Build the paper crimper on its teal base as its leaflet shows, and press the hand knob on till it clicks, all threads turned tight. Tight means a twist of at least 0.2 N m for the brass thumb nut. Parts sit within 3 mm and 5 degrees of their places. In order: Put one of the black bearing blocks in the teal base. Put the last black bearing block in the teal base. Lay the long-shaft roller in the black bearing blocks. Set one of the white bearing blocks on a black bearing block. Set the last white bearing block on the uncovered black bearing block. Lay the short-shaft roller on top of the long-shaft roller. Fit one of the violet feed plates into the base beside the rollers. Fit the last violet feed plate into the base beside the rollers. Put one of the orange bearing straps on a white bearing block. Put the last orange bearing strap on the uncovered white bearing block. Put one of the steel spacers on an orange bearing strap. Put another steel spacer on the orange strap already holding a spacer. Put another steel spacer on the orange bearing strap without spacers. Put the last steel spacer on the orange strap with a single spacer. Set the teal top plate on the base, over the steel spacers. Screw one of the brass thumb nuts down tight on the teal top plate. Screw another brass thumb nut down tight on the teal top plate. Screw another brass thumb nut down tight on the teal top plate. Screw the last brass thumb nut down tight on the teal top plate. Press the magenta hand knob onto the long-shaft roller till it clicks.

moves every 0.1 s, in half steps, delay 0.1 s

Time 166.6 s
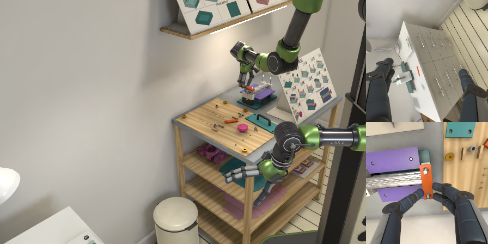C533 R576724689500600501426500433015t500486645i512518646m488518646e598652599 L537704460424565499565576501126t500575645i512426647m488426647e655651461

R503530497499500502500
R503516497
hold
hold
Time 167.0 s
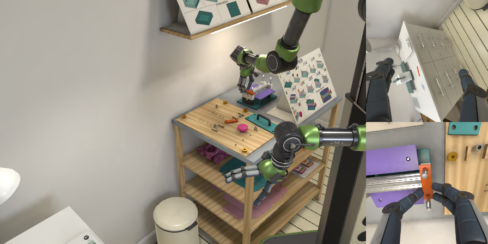C533 R576728689500600500426500433015t500485645i512517645m488518646e598652600 L537704460424565499565576501126t500575645i512426647m488426647e655651461

hold
R503500497
hold
Rt500508497i500493498m500493498
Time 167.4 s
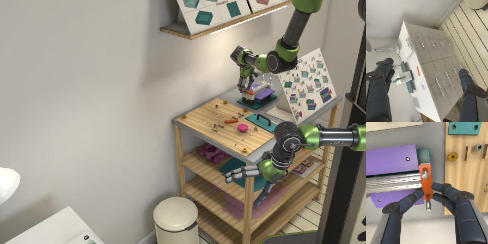C533 R576729689499600500426500433015t500485645i512517645m488518646e598652600 L537704460424565499565576501126t500575645i512426647m488426647e655651461

R503500497t500503499i500498499m500498499
Rt500499500i500501500m500501500
Rt500498500i500502500m500502500
R503494497t500496500i500503500m500503500
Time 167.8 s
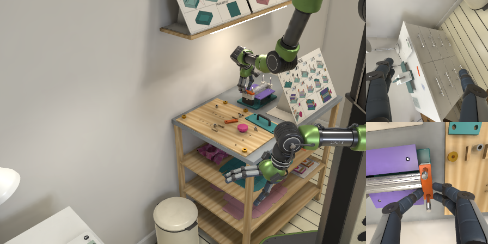C533 R576729689499600500426500433017t500485645i512518646m488519646e598652600 L537704460424565499565576501126t500575645i512426647m488426647e655651461

R503478497t500495500i500504500m500504500
R501456496t500483500i500512501m500512501
R492432488501504498500t500475500i500520501m500520501
R481424473500512497500t500473500i500526501m500526501
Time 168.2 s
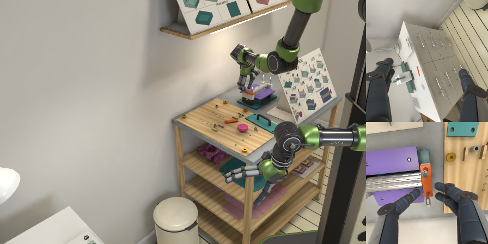C533 R576725688500600500426500433035t500474646i512526646m488527646e598652600 L537704460424565499565576501126t500575645i512426647m488426647e655651461

R462452446500522497500t500480500i500522500m500521500
R446492419500530497500i500512499m500512499
R440522398500536497500
R439534390500538497500i500501500
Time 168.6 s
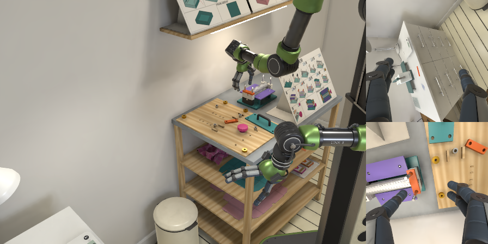C533 R571718681501600500420501441081t500451646i512549647m488549647e597653595 L538704460424564499564576501126t500575645i512426647m488426647e655651461

R444536384500538500500
R447534381500536500500
R450534380499536502500
R450534383499536502500
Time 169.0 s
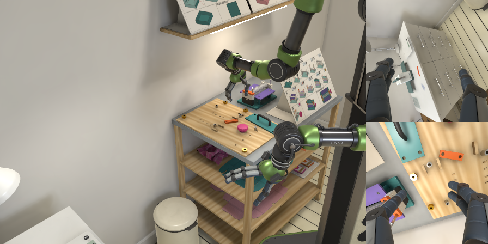C533 R560725660502600501408502462083t500449646i512550647m488550646e597655588 L537704460424565499565576501126t500575645i512426647m488426647e655651461

R455540393499532502500
R459548407499528502500
R471550436497518503500
R483544462497512503500
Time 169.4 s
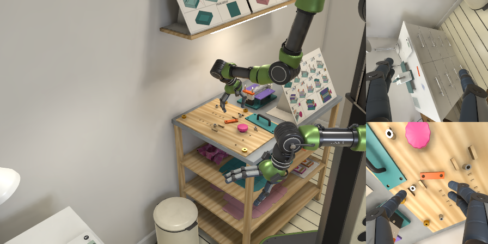C533 R552732643502600501402502479083t500449646i512550647m488550646e597655583 L537704460424565499565576501126t500575645i512426647m488426647e655651461

R493528484
R498514493
hold
hold
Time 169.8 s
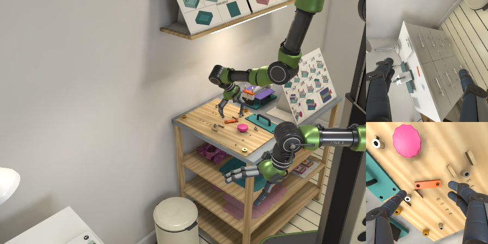C533 R550737639501600500402501483083t500449646i512550647m488550646e595655584 L537704460424565499565576501126t500575645i512426647m488426647e655651461

hold
R500514500502500501500
R499528502502498501500
R499540502
R500542500
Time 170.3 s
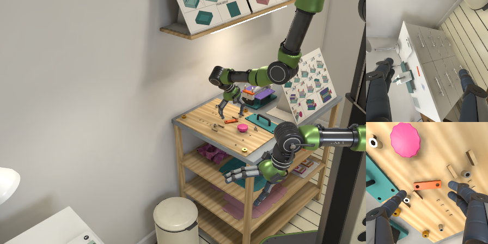C533 R550739639500600500402500483083t500449646i512550647m488550646e595655584 L537704460424565499565576501126t500575645i512426647m488426647e655651461

R500540500
R502534501
R503522500
hold
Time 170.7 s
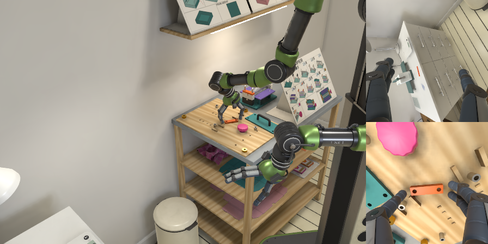C533 R549746640500600500402500482083t500449646i512550647m488550646e592654586 L537704460424565499565576501126t500575645i512426647m488426647e655651461

hold
hold
hold
Rt500503500i500496500m500495500
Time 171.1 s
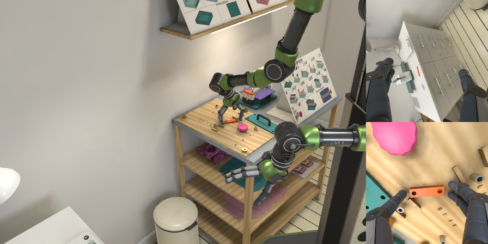C533 R550747640500600500402500482083t500449646i512550647m488550646e592654586 L538704460424564499564576501126t500575645i512426647m488426647e655651461

Rt500511500i500488500m500487500
Rt500511500
Rt500502500i500498500m500498500
Rt500507499i500495500m500495500
Rt500512498i500493499m500491499
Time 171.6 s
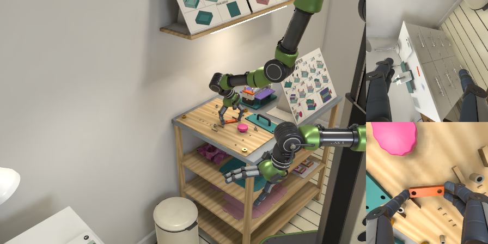C533 R550747640500600500402500482068t500457646i512542646m488541646e592654586 L537704460424565499565576501126t500575645i512426647m488426647e655651461

Rt500513498i500491499m500489499
Rt500513498i500488499m500485498
Rt500513499m500485499
hold
hold
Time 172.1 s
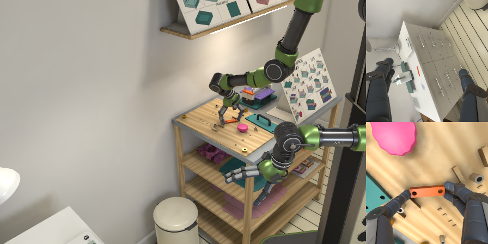C533 R549747640500600500402500482065t500459645i512541646m488541646e592654586 L537704460424565499565576501126t500575645i512426647m488426647e655651461

R503500500
R503490500
R503478500500502500500
R503468503503510503500
R506462505505518504500
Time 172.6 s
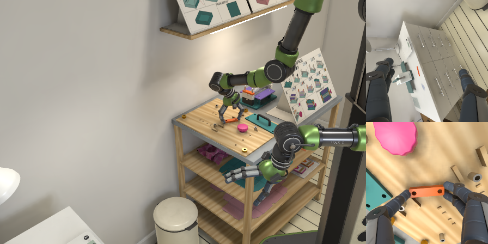C533 R549745640500600500402500482065t500459645i512541646m488540647e592654586 L537704460424565499565576501126t500575645i512426647m488426647e655651461

R508460512509528508500
R510460519512536510500
R513464522514542512500
R513468525512544513500
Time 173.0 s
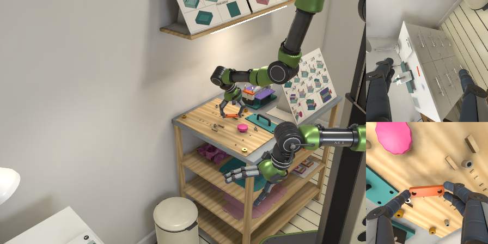C533 R550740642496600505400496496065t500459645i512541646m488540647e596655584 L537704460424565499565576501126t500575645i512426647m488426647e655651461

R513472527511544515500
R513474527511544515500
R513476527511544515500
R513476527510544516500
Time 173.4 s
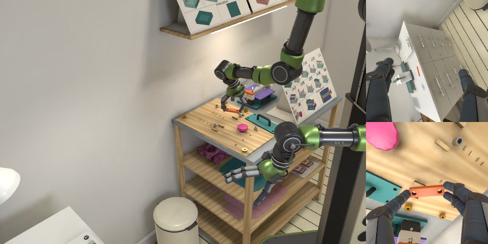C533 R552734647490598515404487524065t500459645i512541646m488540647e599656583 L537704460424565499565576501126t500575645i512426647m488426647e655651461

R513476527508544518500
R516478527508546518500
R516480527506546518500
R516480527504546517500
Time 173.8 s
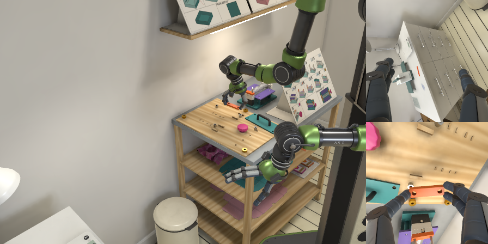C533 R554731652485596523415476547065t500459645i512541646m488540647e601656582 L537704460424565499565576501126t500575645i512426647m488426647e655651461

R516480527503544518500
R516480527503544518500
R516482527500544518500
R516482527498546517500
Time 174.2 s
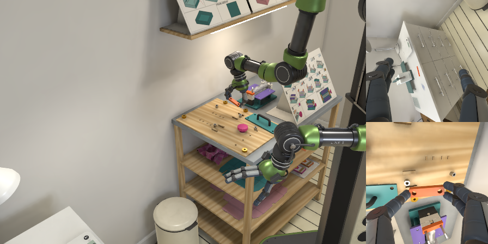C533 R557728657482594529433467566065t500459645i512540646m488540647e603656582 L537704460424565499564576501126t500575645i512426647m488426647e655651461

R516482527498546517500
R518482526497546516500
R518482526496546517500
R518482526494546516500
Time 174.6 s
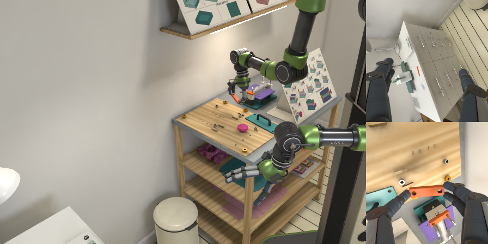C533 R559725661481593532453463580065t500459645i512540646m488540647e604656583 L537704460424564499564576501126t500575645i512426647m488426647e655651461

R517482523494546516500
R517482523494542513500
R513488516495530509500
R506492508498516506500
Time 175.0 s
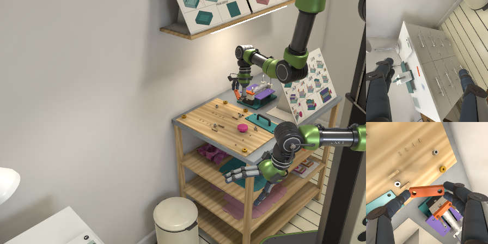C533 R562722666482592534482463591065t500459645i512540646m488540647e604656585 L538704460424564499564576501126t500575645i512426647m488426647e655651461

R504498501
hold
hold
R501498498
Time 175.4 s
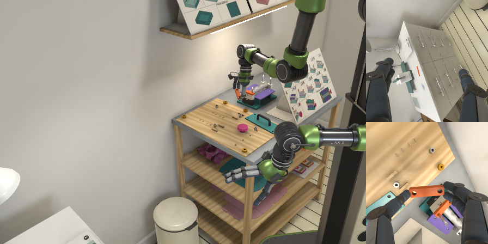C533 R562722667482592534487463592065t500459645i512540646m488540647e604656585 L538704460424564499564576501126t500575645i512426647m488426647e655651461

R503496503499508502500
R509490511495522506500
R514486517492536509500
R519484521492542512500
R520484523491546513500
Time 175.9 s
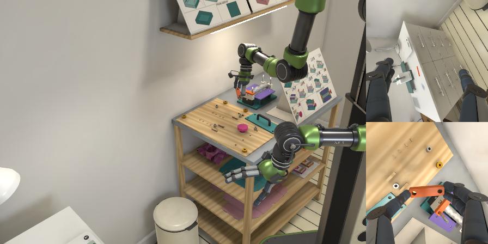C533 R563721668483593534497465594065t500459645i512540646m488540647e605656586 L537704460424565499564576501126t500575645i512426647m488426647e655651461

R522484524490546512500
R520484523490546512500
R520486523491546511500
R520486523491546511500
